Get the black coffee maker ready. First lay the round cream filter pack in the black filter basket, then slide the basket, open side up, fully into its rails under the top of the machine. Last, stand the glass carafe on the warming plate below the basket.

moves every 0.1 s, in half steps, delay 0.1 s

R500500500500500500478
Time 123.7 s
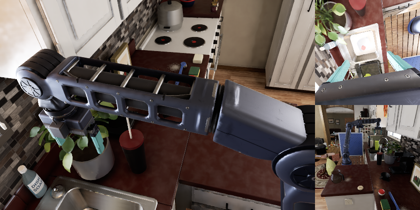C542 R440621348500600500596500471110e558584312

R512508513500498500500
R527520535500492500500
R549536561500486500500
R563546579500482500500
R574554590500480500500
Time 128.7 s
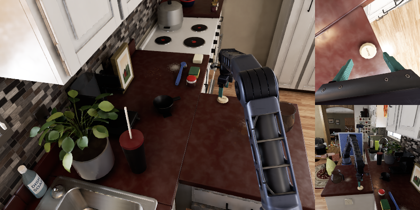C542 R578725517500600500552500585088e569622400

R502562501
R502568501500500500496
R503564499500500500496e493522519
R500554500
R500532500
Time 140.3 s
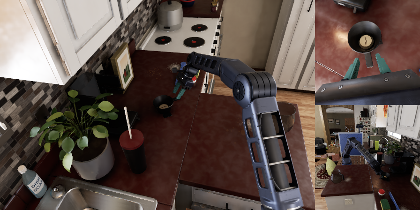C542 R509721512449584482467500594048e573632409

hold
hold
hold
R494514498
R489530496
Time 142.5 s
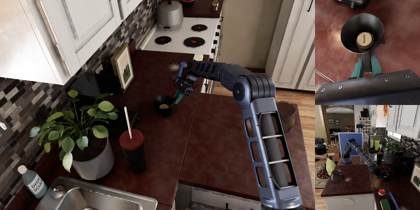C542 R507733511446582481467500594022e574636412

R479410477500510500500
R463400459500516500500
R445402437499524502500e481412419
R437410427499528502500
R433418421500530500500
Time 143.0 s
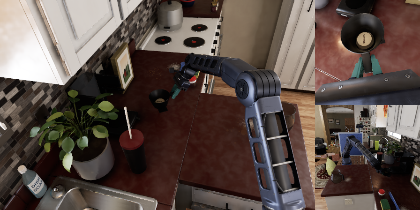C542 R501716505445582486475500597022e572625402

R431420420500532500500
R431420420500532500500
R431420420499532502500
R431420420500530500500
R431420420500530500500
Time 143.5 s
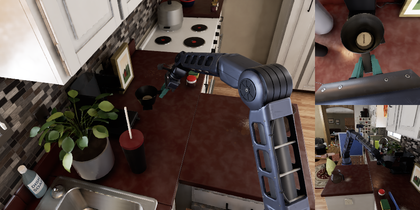C542 R486698488443582499499500600022e567607381

R422422426500530500500
R413428437499528502500
R399444457499522502500
R393462481500514500500
R404480498500508500500
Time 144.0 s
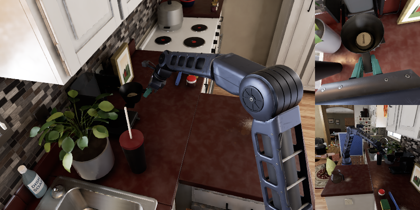C542 R468682473444582512521500598022e561597363

R426492507e456518513
R458496507
R481498505
hold
hold
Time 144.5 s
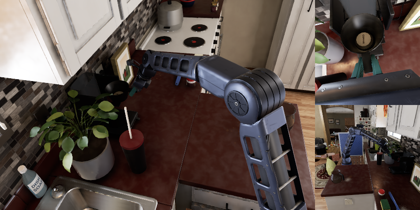C542 R453680474445582513524500597022e553600365

hold
R478502502502506501500
R455506504502510501500
R434508508502510501500
R434506514
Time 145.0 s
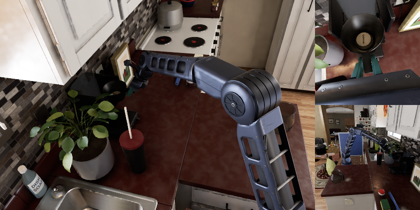C542 R449681474445582516527500596022e551601365

R437504518
R441504517499502502500
R447500513
R456500513
R473498509
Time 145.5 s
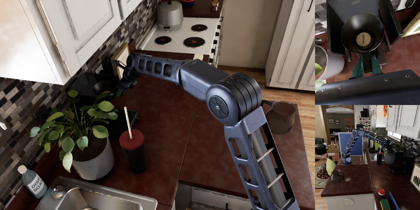C542 R436682478445582517530500596022e543606370

hold
R496498500
hold
hold
R500500500500500500524
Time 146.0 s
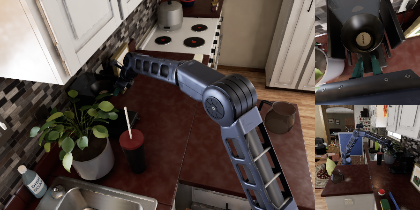C542 R433682479445582517530500596022e540608372

hold
hold
hold
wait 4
R529494492
R559492483
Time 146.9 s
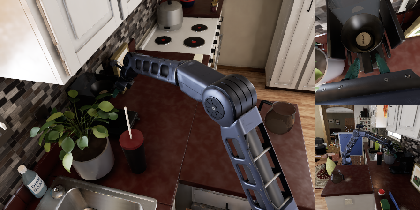C542 R433682479445582517530500596046e540608372

R597486474500502500500
R613492472500508500500
R621500482500520500500
R616510490500532500500e541456435
R607520502499542497500
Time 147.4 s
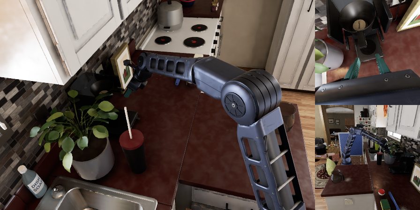C542 R452680474445581520534500594046e552599363

R601522506499546497500
R596524508501548498500
R596522508500546500500
R594522508500546500500
R596522508500546500500
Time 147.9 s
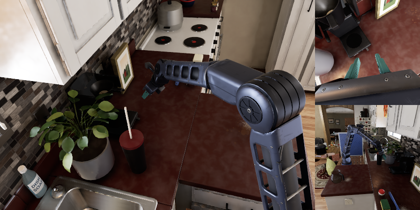C542 R474685475455582536563500578046e557593351

R596524508501548498500
R597524506500548500500
R598524507500546500500
R598524507500546500500
R598522507501546498500
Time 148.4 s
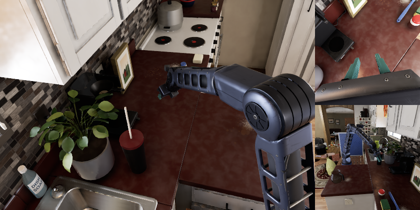C542 R495690477470582549586500551046e558590343

R597524505499548497500
R597524505498548499500
R597524505500548500500
R599524505500546500500e464504483
R598524503501546498500
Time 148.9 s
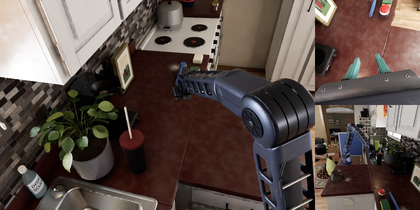C542 R517695478490582556598501518046e554589338

R598522503500546500500
R598522503500548500500
R600524503499548502500
R596524502499546502500
R599524501501546503500
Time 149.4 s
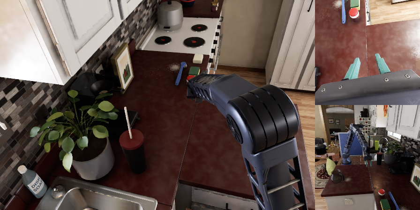C542 R538700478509582556598501482046e545591336

R596524502502546501500
R597524500502548501500
R597524500499548502500
R598522498499548502500
R597522500499546502500
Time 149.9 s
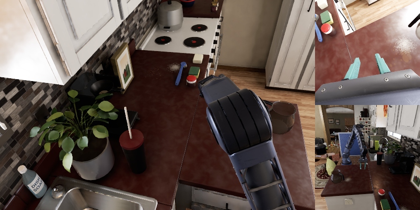C542 R560706478527582550586503449046e536596340

R595524499501546503500
R597524500501546503500
R595524499501546503500
R595524499499546502500
R596524498499546502500
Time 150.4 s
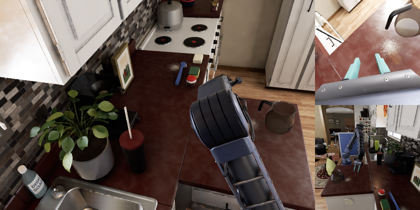C542 R581711478541583539563505423046e528602349

R594524497499546502500
R592522496501546503500
R587522498502544501500
R572518497502536501500e487540555
R552514499500526500500e489532543
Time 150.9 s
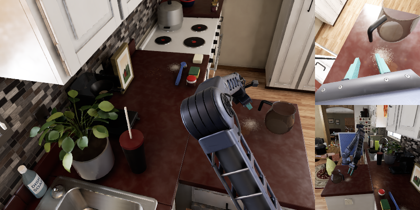C542 R602716477550584523533506406046e524611363

R530506499500516500500e495518524
Re499508513
R503500499500502500500
hold
hold
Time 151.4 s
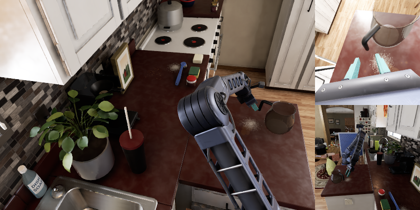C542 R609718477552584516520506402046e523615369

R518508503
R536518508500498500500
R551526512
R553528513500496500500
R549524511
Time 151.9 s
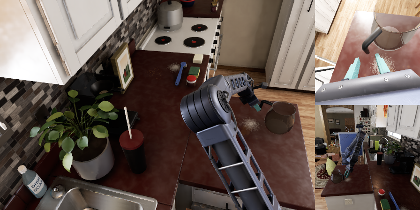C542 R613721478552584517521506402046e526616372

R541520510
R526512506
hold
hold
R500500500500500500460
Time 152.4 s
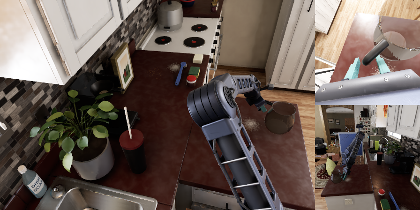C542 R621725480552584517522506403046e530617377

R500500500500500500460
R500500500500500500460
R498500499500500500466
hold
hold
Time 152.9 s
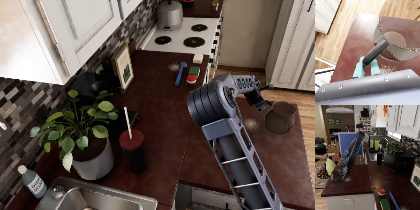C542 R621725480552584517522506403016e530617377

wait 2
R498468499500498500500
R494442500500494500500
R477426497500482500500
R456438497498468499500
R440460493498458499500
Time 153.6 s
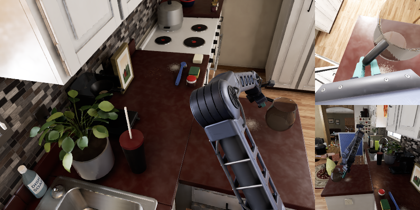C542 R620717480551584520526507404016e532612372

R434480493499454497500
R435494491499454497500
R434498493498452499500
R434498493498452499500
R435498491498452499500
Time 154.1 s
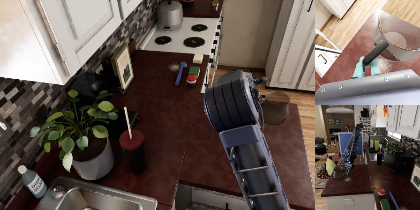C542 R606713479542584536557506418016e539601358

R433498490498454499500
R435500491500454500500
R433498490500454500500
R433498490501454498500
R433498490499454497500
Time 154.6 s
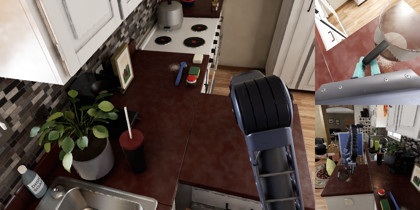C542 R592713477526584548582507444016e552593348

R433498490499454497500
R433498490498452499500
R434498488500452500500
R434498488500452500500
R432498486501454498500
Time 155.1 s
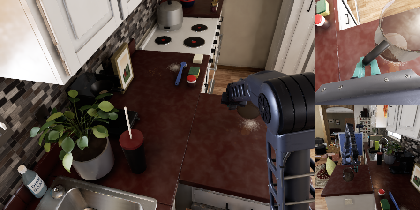C542 R577713475507584554597506477016e566588343

R432498488501454498500
R432500488500454500500
R434498487500452500500
R434498487500452500500
R432498486501452498500
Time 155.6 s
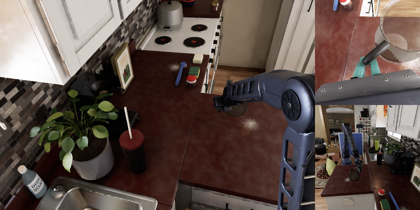C542 R561713472488584553599507512016e578587343

R432500486500454500500
R433498484500454500500
R433498484502454501500
R433498484503452499500
R433500484502452501500
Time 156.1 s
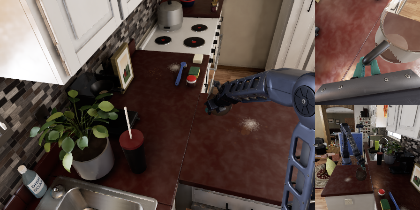C542 R547713469470584545588507547016e585587345

R433500484500452500500
R436498483500454500500
R436498483501454498500
R436500483503454499500e501510529
R436498483502454501500e501512530
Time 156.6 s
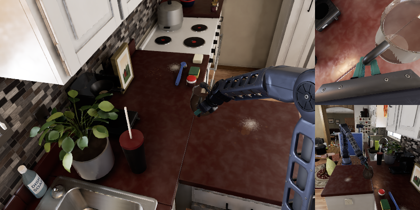C542 R532713465456584531566507575016e588589351

R436498483502454501500e500514532
R437498481502454501500e501514535
R438498484502454501500e500516537
R437498481502452501500e497518540
R438498484502452501500
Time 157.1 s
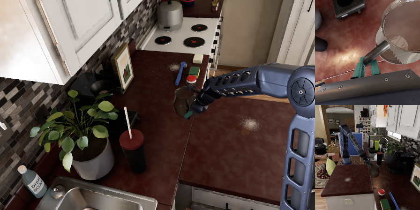C542 R518713461447584513535507593016e588593358

R438498482502452501500
R438498482502454501500
R438498482502454501500
R438498482502454501500
R440500482502454501500
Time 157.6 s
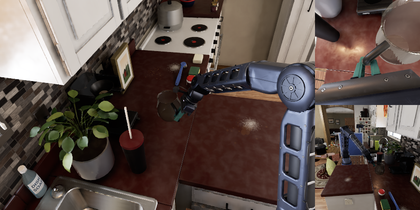C542 R504713458446584494499507600016e587597368

R440498482502454501500
R442498483502454501500
R447498483501458503500
R456498487499464502500
R465498490499474502500
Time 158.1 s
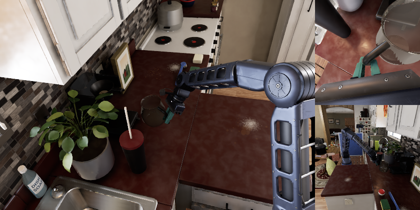C542 R491713454452584475465507593016e583604378

R480498496502484501500
hold
R498498499503498503500
hold
hold
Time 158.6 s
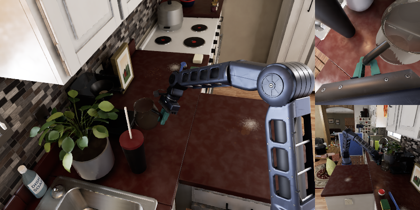C542 R486713452455584469453507588016e581606382

R474498507
R445498514501500503500
R414500521
R404500524503498503500
R397502526503498503500
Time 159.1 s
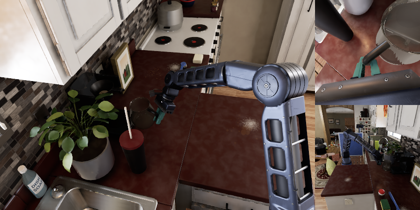C542 R479713454455584469453507588016e577609386

R397500526503498503500e437542539
R394500527502498505500e433544538
R395500525e434546536
R397502526
R402504523501498503500
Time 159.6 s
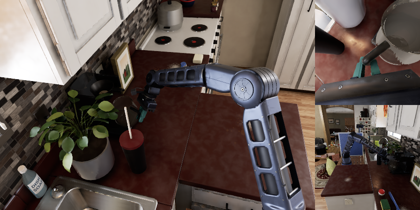C542 R456714460454583469451505587016e564618394

R421510520
R442514516
R468512509
hold
hold
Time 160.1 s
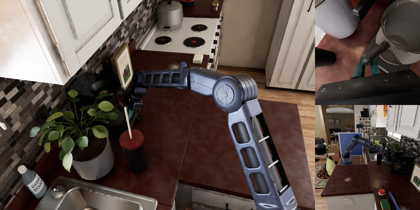C542 R440716464453583469450504587016e554627401

hold
R500502500501500498532
hold
hold
hold
hold
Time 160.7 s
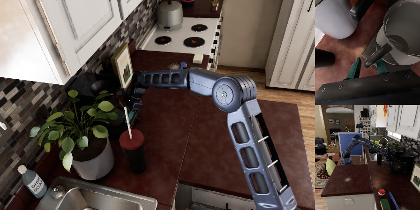C542 R440717464453583469450505587047e553628401

hold
R505498504
R526494515
R553486530
R580478547
R596468556
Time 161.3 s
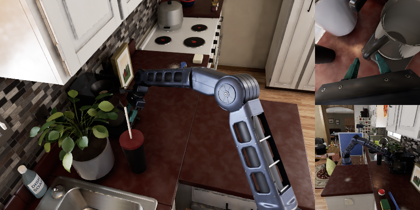C542 R445715468454583469450505587048e555627401

R605462561
R602456558
R582462548
R561470535
R535482520
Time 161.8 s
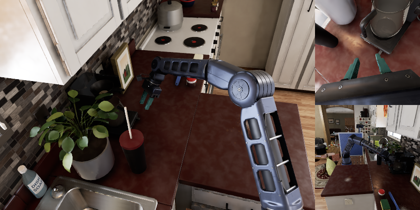C542 R466707480453583469450504587048e566625402

hold
hold
hold
hold
hold
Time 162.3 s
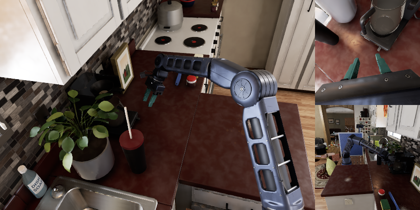C542 R469706481454583469450505587048e569625402

hold
hold
hold
hold
hold
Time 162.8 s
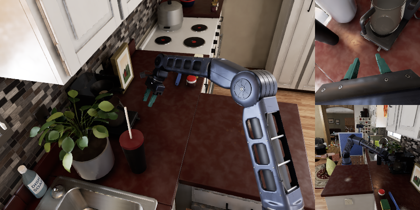C542 R469706481454583469450505587048e569625402

done
